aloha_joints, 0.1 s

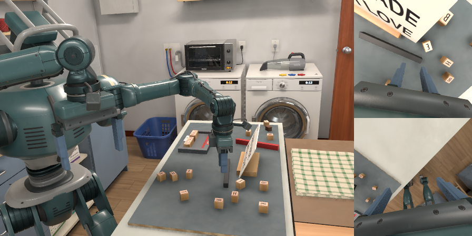R joints 126 13 -103 71 -56 98 -124, 478 -44 1175, 0 0 -100, 0 -100 0, 110. L joints 98 79 -100 103 92 -88 75, 408 424 939, -1 -1 -100, 78 -63 -1, 36. Torso joints 377. Base. Camera 1075 -293 1456, -74 59 -33, 64 76 -7
[1.712, 1.375, -1.747, 1.798, 1.599, -1.537, 1.307, 0.33, 2.202, 0.228, -1.798, 1.237, -0.971, 1.711, -2.161, 1.00, 0.377, 0.000, 0.000, 0.000]

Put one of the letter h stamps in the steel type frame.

[1.686, 1.191, -1.746, 1.648, 1.614, -1.506, 1.168, 0.33, 2.201, 0.229, -1.797, 1.238, -0.971, 1.710, -2.161, 1.00, 0.378, 0.000, 0.000, 0.000]
